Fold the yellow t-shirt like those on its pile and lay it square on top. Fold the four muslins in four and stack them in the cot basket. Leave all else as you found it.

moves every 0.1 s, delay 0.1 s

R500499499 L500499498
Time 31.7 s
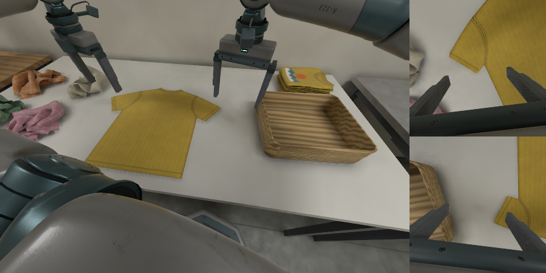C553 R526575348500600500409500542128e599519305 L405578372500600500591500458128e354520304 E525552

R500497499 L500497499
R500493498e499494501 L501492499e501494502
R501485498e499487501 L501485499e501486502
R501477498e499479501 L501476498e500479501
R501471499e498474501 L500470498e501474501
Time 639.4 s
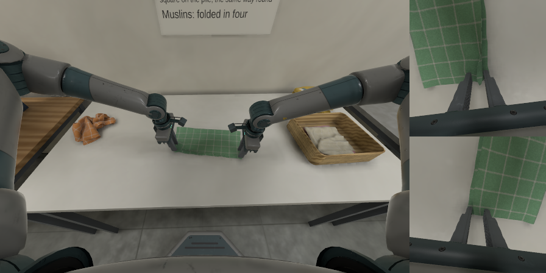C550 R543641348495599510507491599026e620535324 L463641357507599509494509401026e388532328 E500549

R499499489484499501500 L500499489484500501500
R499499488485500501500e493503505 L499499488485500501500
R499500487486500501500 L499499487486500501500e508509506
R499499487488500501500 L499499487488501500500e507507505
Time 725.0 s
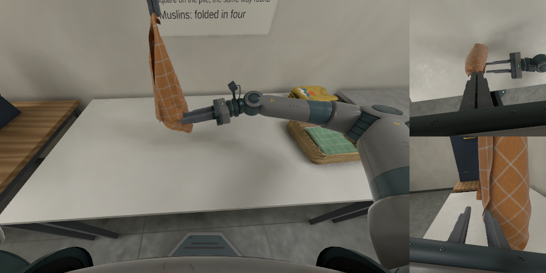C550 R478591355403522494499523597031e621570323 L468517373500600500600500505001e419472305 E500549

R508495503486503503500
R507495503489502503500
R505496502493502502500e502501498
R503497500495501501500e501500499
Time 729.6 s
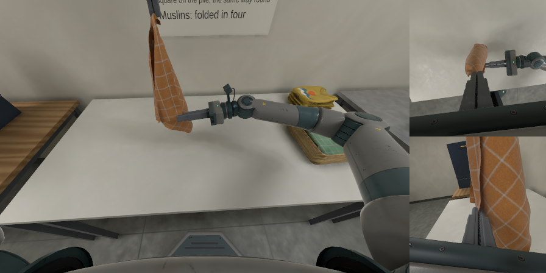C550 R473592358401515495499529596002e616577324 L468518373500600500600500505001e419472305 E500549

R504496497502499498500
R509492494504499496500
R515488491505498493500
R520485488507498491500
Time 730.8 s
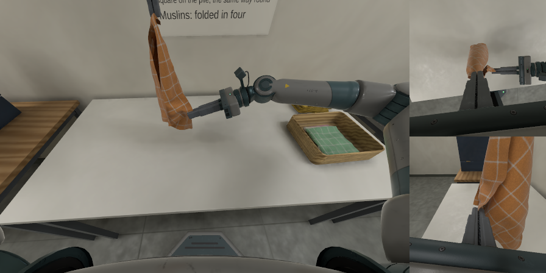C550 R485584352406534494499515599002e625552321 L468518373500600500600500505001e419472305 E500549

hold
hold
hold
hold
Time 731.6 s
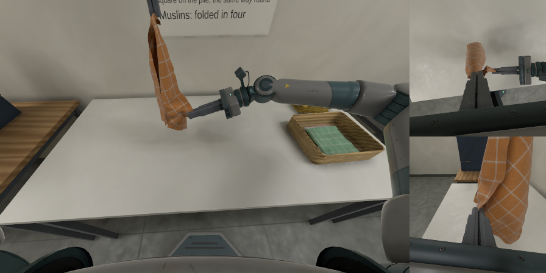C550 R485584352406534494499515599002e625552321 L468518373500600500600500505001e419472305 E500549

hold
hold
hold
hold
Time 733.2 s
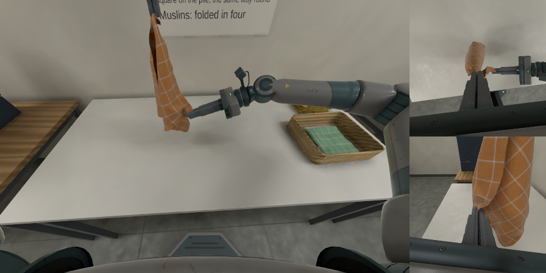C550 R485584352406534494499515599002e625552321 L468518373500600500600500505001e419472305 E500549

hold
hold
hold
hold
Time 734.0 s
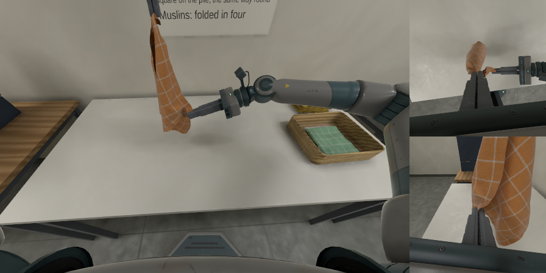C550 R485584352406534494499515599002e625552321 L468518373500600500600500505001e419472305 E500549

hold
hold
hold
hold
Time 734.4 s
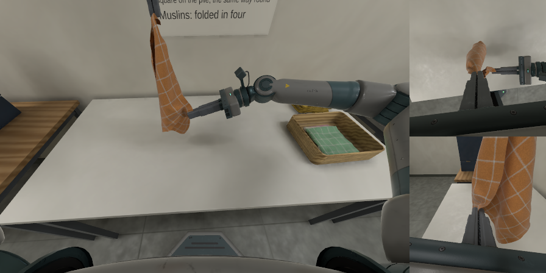C550 R485584352406534494499515599002e625552321 L468518373500600500600500505001e419472305 E500549

hold
hold
hold
hold
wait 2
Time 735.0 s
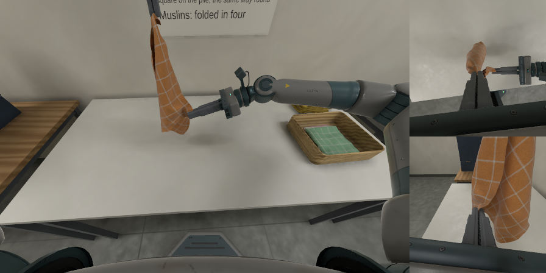C550 R485584352406534494499515599002e625552321 L468518373500600500600500505001e419472305 E500549

hold
hold
hold
hold
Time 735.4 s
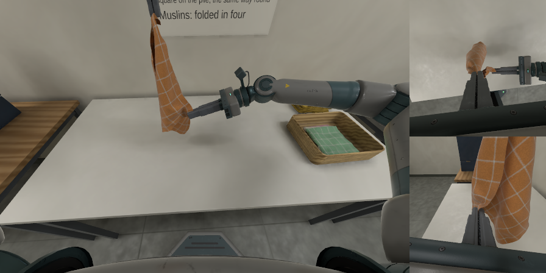C550 R485584352406534494499515599002e625552321 L468518373500600500600500505001e419472305 E500549

hold
hold
hold
hold
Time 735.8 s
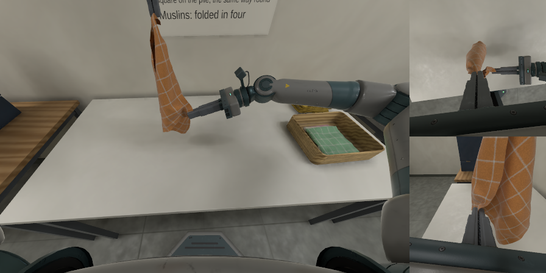C550 R485584352406534494499515599002e625552321 L468518373500600500600500505001e419472305 E500549

hold
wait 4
R501498498501499499500 L499499498500499500500
R503497498501499498500
R506496496501499497500 L499499498500498500500
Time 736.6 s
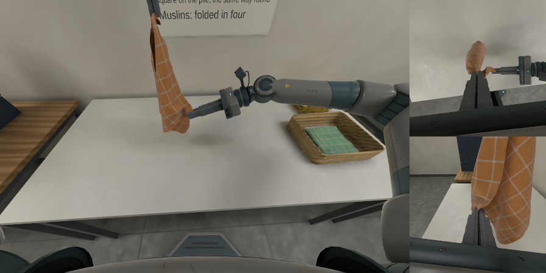C550 R485584352406534493498515599002e625552321 L468518373500600500600500505001e419472305 E500549

R510495495502499495500 L498499497500496500500
R514492492503499493500 L498500496500495500500
R518490491504498492500 L497500494500493500500
R522488489504498490500 L496500492500492500500
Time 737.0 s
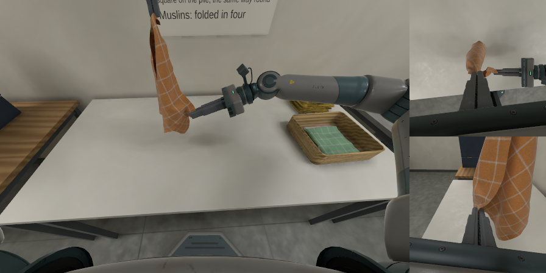C550 R488582350408539493498513599002e627547320 L468518372500600500600500509001e419472305 E500549

R525486488504497488500 L496500490500491500500
R528485489505498487500 L495501488500491500500
R528484488505497487500e509464484 L495502487500490500500
R528484488505497487500e507465484 L495503486500490500500
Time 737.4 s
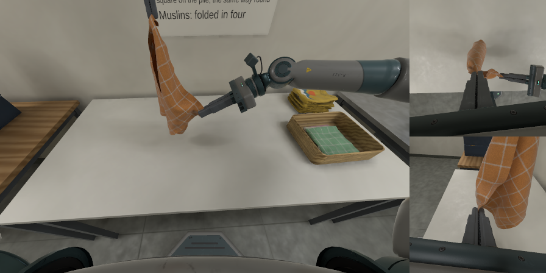C550 R497578347414550493497508600002e631536315 L466518370500600500598500519001e416471303 E500549

R527483488505497487500 L496503485500490500500e489500496
R527483488505497486500 L495503484500490500500e486503498
R527483489505497486500 L495504484500490500500e485504498
R528482489504498484500 L494505482499487499500
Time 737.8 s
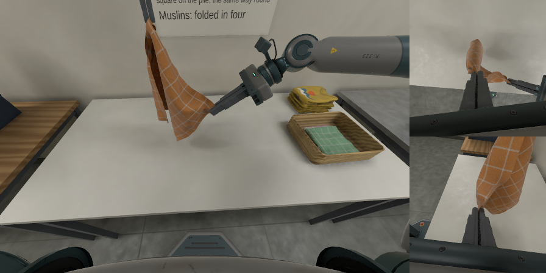C550 R506573343423563494495503600002e634524309 L465519365500600500595500530001e412470300 E500549

R529481489503500483500 L494507480499484499500
R529480489502501481500 L494510477499482498500e481500490
R529480489501501480500 L494513474500481499500e476504491
R528479489501501480500 L493516471500481498500e472509494
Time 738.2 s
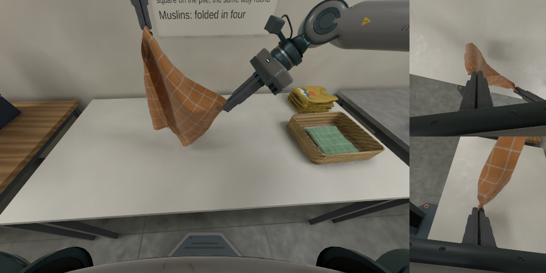C550 R515568340434575496494500600002e635513302 L464522360501600500590500544001e406469297 E500549

R527479490501501480500 L493518471500481498500e471510495
R526480490501501480500 L493519471499481498500e473508493
R524481491501501480500 L495520471499481498500e476508494
R521483491501501482500 L496520472499482498500e478510495
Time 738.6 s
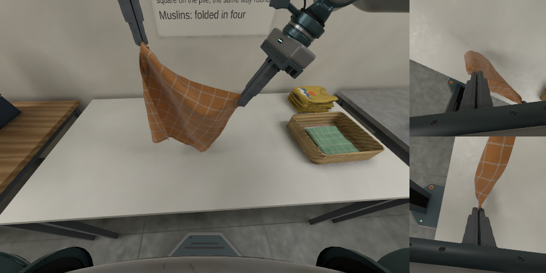C550 R527560337455589498495500600002e632501298 L462528350503600500576498565001e396472293 E500549

R518484493501501484500 L497521474499483498500e480510495
R516486493500501486500 L497522476499484498500
R515487494500501487500 L498523477499485499500
R513488494500501488500 L498523478499487499500e485508497
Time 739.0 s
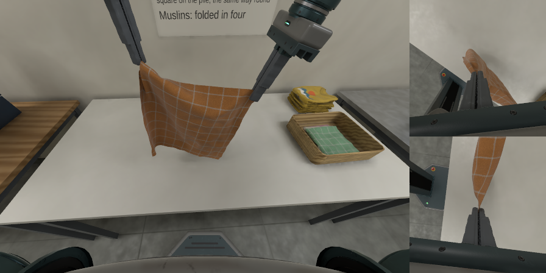C550 R533554334474597499496500600002e627492296 L460536341505600500560497580001e389474291 E500549

R511489495501501489500 L499522480499488499500e484513502
R508491496501500490500 L499520483499489498500
R506493497500500491500 L499518486499490498500
R505494497500500493500 L499515488499492499500
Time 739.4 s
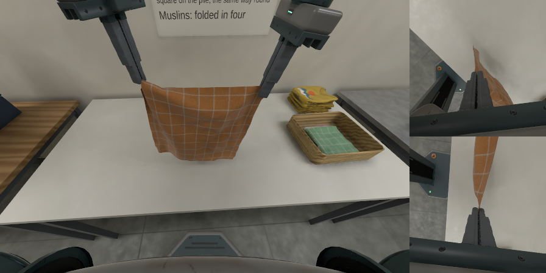C550 R538551333487599500497500600002e622486294 L460544334506600500547497588001e384477290 E500549

R504496497500501495500 L500512490500494499500
L500508493500496500500
R502498498500500498500 L500505495
hold
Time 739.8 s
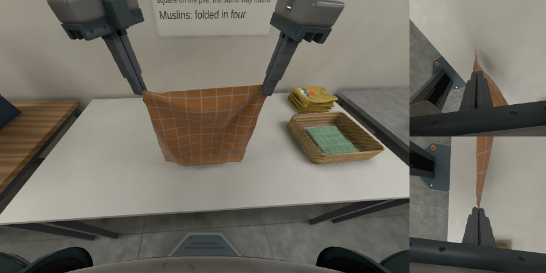C550 R539549332494600500498500600002e619483294 L460548331507600500540497592001e382478288 E500549

L500501498500499499500
hold
hold
hold
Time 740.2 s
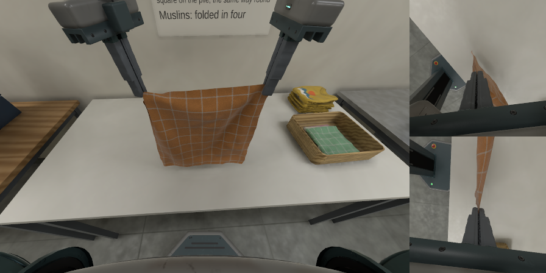C550 R539549332495600499498500600002e619483294 L460549331507600500539497592001e381478288 E500549

hold
R500499499
L501499499
hold
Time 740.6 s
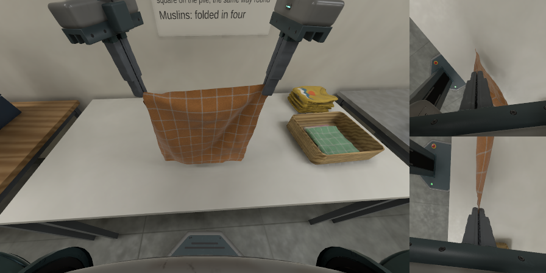C550 R539549332495600499498500600002e619483295 L460549331508600500539497592001e381478288 E500549

L502499499
L501499499
hold
hold
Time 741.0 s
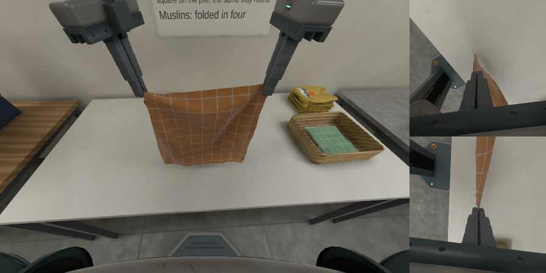C550 R539549332495600499498500600002e619483295 L460549331508600500539497592001e381478288 E500549

hold
hold
hold
hold
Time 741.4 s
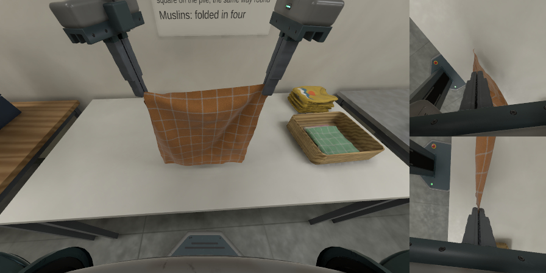C550 R539549332495600499498500600002e619483295 L460549331508600500539497592001e381478288 E500549

hold
hold
hold
R500501496 L500500496500499501500
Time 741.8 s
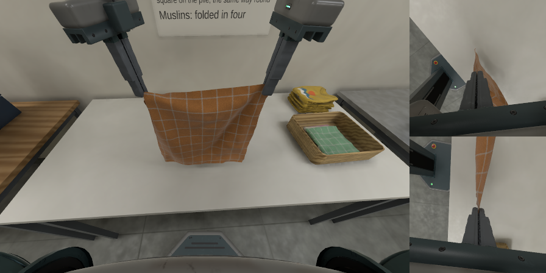C550 R539549332495600499498500600002e619483295 L460549331508600500539497592001e381478288 E500549

R500503494e500498498 L500502493
R501506489 L499506489500497500500
R502509486 L499510486500495500500
R502515485 L498516486499492500500
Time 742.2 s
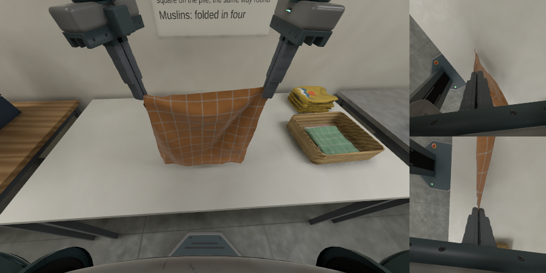C550 R539551330495600500498500600002e619482294 L460551329507600500537497593001e381478288 E500549

R502521490 L499521489499491500500
R501528500 L499528500499492500500
R501533511 L499533511499494500500
R500533522e496513519 L499534522500496500500e506510521
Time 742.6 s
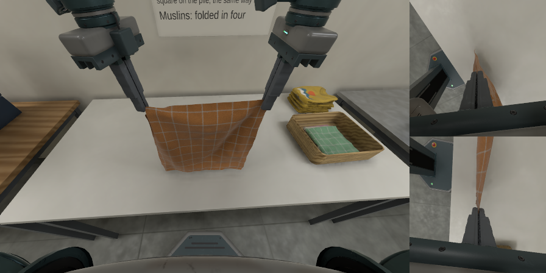C550 R540558328495600500498500600002e621485295 L460559327507600500528498596001e380479288 E500549

R499531529 L499531529500497499500e508511522
R499527534 L499526535500497500500e509512524
R499524538 L499523538e510515526
R500523540 L500522540501498500500e511515527
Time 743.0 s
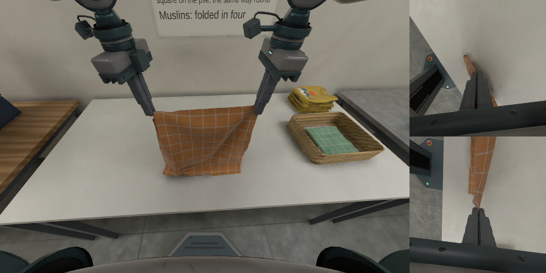C550 R540569338495600499498501600002e619489301 L459569337507600499524499597001e382482295 E500549

R500523541502500500500 L500523540501498500500e511515526
R499523539 L499524540502498500500e511516525
R499524538503500500500 L499524538502498500500e511517524
R499524538 L499524538502498500500e511517523
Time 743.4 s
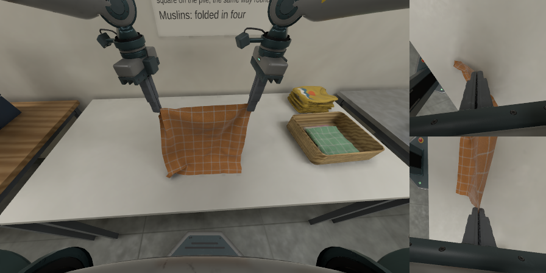C550 R539578352495600499498500600002e615495308 L459578351507600500522499598001e386488303 E500549

R499525538503500500500 L499524538502498500500e511519524
R499525538 L499525538503498500500e507527526
R500525538503501500500 L499525538e505531526
R499525538 L499525538503498500500
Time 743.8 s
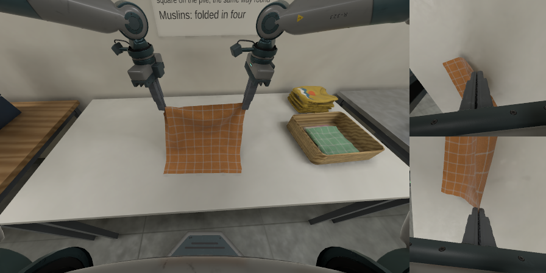C550 R539587366495600501497498600002e611500316 L459586364507600502520497598001e389494311 E500549

R499524537503500500500 L499524538503498500500
R499524537503500500500 L500524538503498500500
R500523538504500500500 L500524538503498500500
R500524539 L500524538503498499500
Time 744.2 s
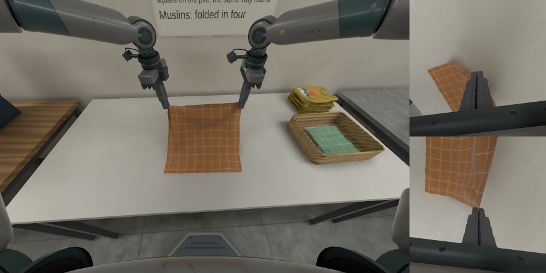C550 R539595379495600504498496600002e607507322 L459595378507600504518494598001e392503319 E500549

R499524539503500500500 L499524538503498499500e516522519
R499524538503500500500 L499524538503498500500
R499524538504500500500e480521517 L498524538503499500500
R500523537504500500500 L500523537504499500500
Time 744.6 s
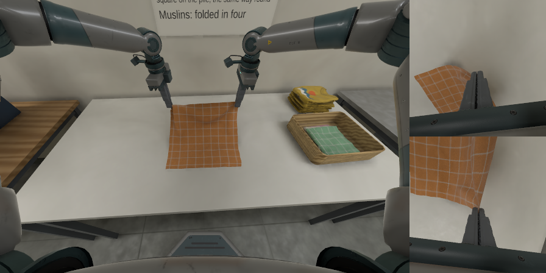C550 R539604393495600506498494600002e601515328 L458604391507600507516492598001e397510325 E500549

R499523536504500500500 L499522536504499500500
R499522532504500500500 L500521533504499500500
R499520529504500500500 L499519530504500500500
R500516525 L500517526
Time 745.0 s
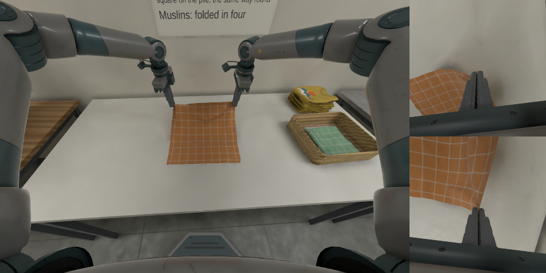C550 R538612405495599510498490599002e595522333 L458612404507599510515489598001e403519331 E500549

R500513522503500500500 L500514522503500500500
R500510517 L500511517
R500509513502500500500 L499508513502500500500
R500506509 L500505509502500500500
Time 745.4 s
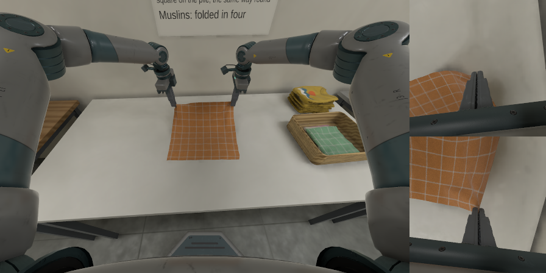C550 R538617413495599512498488599002e590528336 L458618411507599512515487598001e407525334 E500549

R499503506502500500500 L500503505
R499501502
L500500500
hold
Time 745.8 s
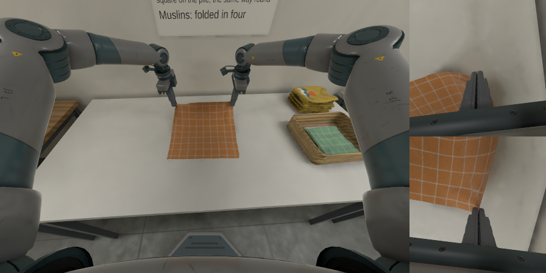C550 R538619415495599514498486599002e589530337 L458619413507599514515485598001e408527335 E500549

hold
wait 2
R500498497 L500498497
R500496494 L500496494
R500494490 L499493489e499493498
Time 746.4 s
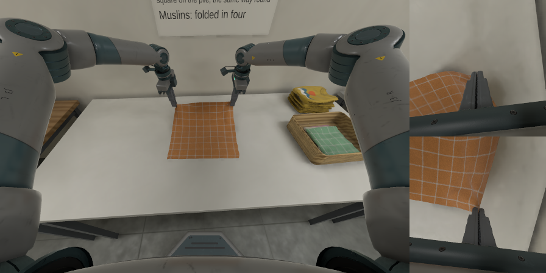C550 R538619415495599514498486599002e589530337 L458619414507599514515485598001e408527335 E500549

R500491485 L499491484
R500489478 L499489478
R501486473e512484492 L500487473500501500500e484491492
R501487468 L499487468e478495490
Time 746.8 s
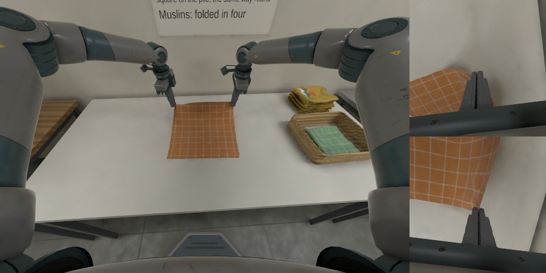C550 R538616411495599514498486599002e592527335 L458616409507599514515485598001e405523333 E500549

R500489465 L499488465
R500493463 L498492464500501500500
R500495462 L499495463501502500500
R501499462500500500500 L499499462501502501500
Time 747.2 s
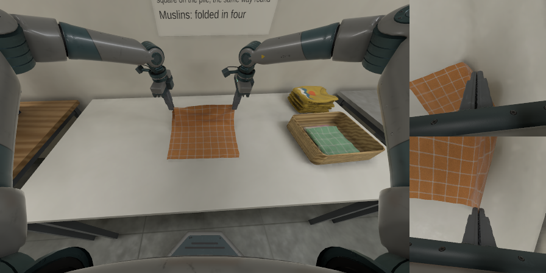C550 R538613398495599515498485599002e599520331 L457613397507599515517484597001e397519329 E500549

R500500461501500500500 L499501461501502501500
R500502461 L499502461501502501500e486491489
R500503461502500500500 L499503461502503500500e487491489
R500504462e511491490 L499504461502503500500e485496490
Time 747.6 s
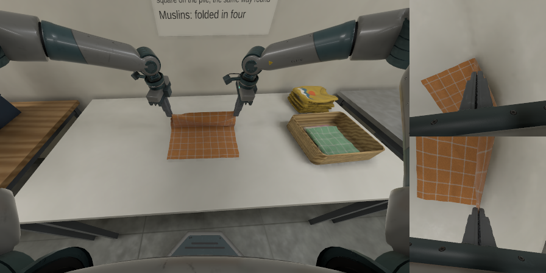C550 R538613387495599516498484599002e605516327 L457613386506598516519483597001e391515324 E500549

R501506463502500500500e511493491 L499507462502503500500e482508492
R501510464502500501500e515506494 L499510464502503501500e483513494
R501514465502500500500e516514496 L500515466502504501500e485514497
R501519466502500500500 L501518467503504501500e487520499
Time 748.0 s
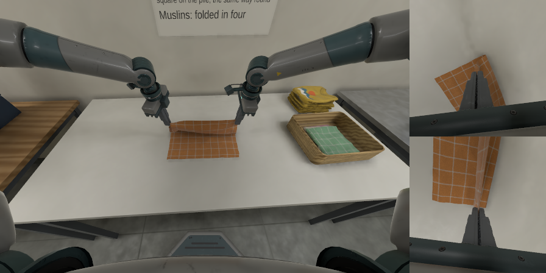C550 R539616373495598519498481598002e609513324 L457616372507598519523480595001e385515321 E500549

R501521468503500500500 L501522467503504501500e487523500
R501524469e508516501 L500524468503504501500e487527501
R500524470503500500500e512527502 L500524470503504501500e487532502
R500525472e511530503 L501524473503505501500e489532503
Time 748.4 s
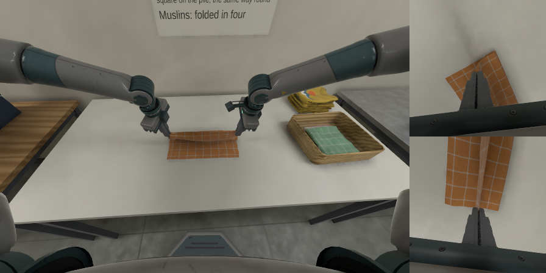C550 R539623362495597522498478598002e613517323 L457624361506597523528477593001e380522320 E500549

R500525475503500501500e507527504 L501525475503505501500e490534502
R501524479 L501524479503505501500e492533502
R501522483503500500500 L500522483502504501500e494530502
R500518487 L501518488502503500500e495525501
